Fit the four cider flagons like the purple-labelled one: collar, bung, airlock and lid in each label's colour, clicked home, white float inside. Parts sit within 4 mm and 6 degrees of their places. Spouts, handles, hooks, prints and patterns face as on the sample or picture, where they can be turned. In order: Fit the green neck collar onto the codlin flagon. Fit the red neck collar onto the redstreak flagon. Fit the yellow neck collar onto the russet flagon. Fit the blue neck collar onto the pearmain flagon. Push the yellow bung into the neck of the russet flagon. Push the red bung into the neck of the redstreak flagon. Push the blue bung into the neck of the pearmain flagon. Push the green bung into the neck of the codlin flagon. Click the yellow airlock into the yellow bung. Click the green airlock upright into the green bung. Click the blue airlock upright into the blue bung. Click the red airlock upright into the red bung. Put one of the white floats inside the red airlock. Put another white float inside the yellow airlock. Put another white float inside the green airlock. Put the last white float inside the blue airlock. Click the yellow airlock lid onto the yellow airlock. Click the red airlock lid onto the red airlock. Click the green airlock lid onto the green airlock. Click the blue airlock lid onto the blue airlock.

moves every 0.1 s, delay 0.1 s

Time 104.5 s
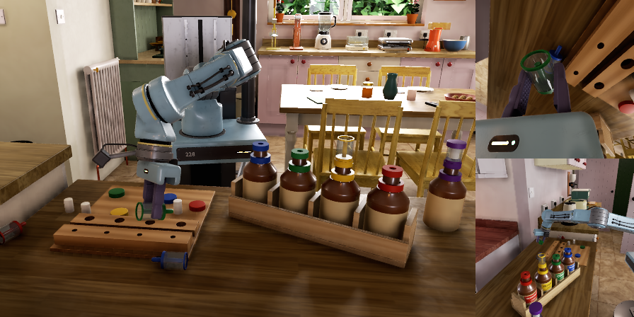C520 R462588415490594468444521580032e505530506

R535467515487487517500
R537470515486487516500e554497539
R539473516485487515500
R543478517485487514500
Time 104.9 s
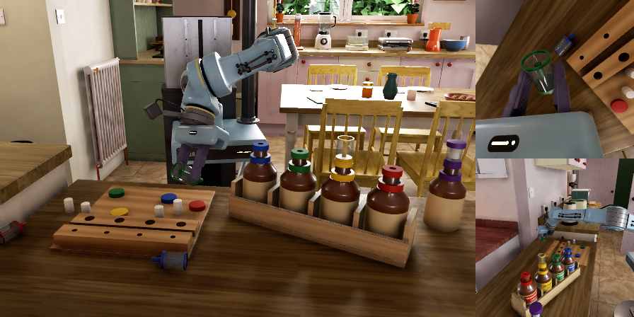C520 R478571423475579444423518561032e530525522

R543481517485487513500
R544484518484488512500e538508543
R545486519484488511500e538518544
R546489519484488510500e535529541
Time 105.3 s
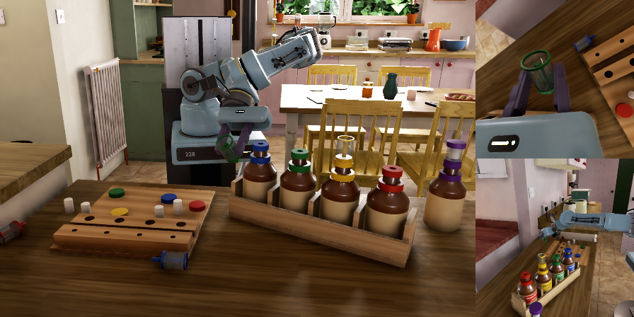C520 R497562431473557423410513541032e549526542

R546492520484489509500e533540540
R548494521484489508500e530553538
R547495520484489507500e524560535
R548498520484490507500
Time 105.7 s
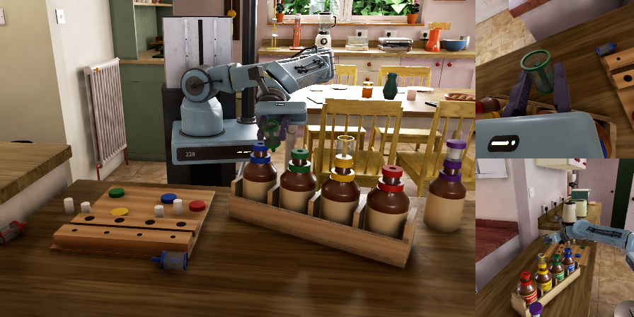C520 R518558440481534408403508523032e563543559

R548500521485490506500
R545501519486490505500
R542502518487491504500
R532502514490494503500
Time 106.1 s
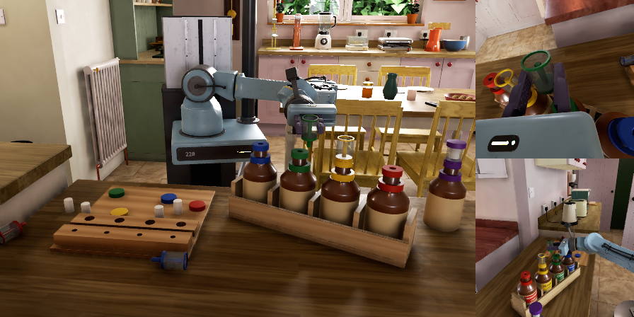C520 R538558449494511401400503507032e569568574

R519501509494496502500
R508501503497498500500
hold
R500500500500500500500
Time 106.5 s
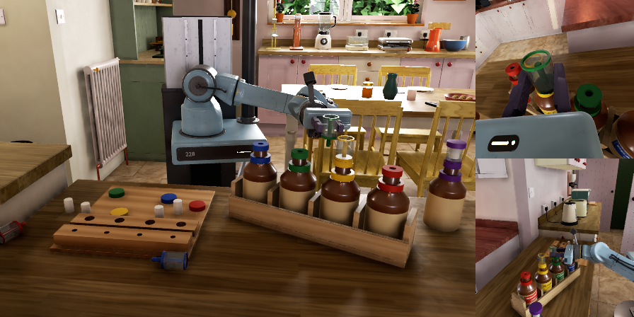C520 R548558453500500400400500500032e569580580

R500500500
R500500500
R496500500e498507497
R491501500e498508497
R484502500
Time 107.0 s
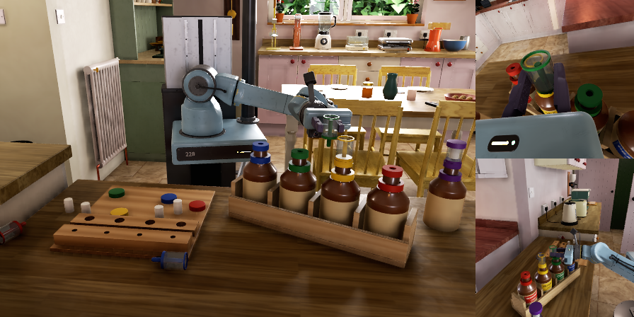C520 R547558453500500400400500500032e568581579

R478503501
R476503501
R477503501e497505492
R481504501e499501495
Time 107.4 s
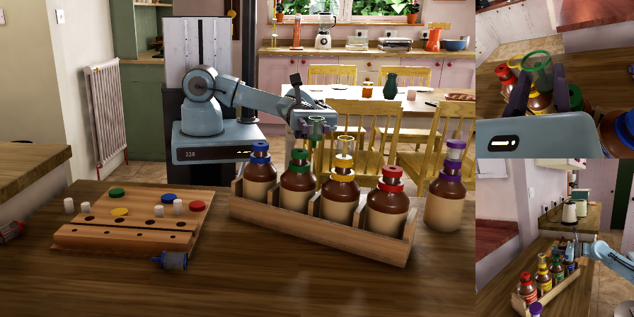C520 R539559454500500400400500500032e567585576

R488505500e500500498
R494506500e499500498
R498506500
R500509500
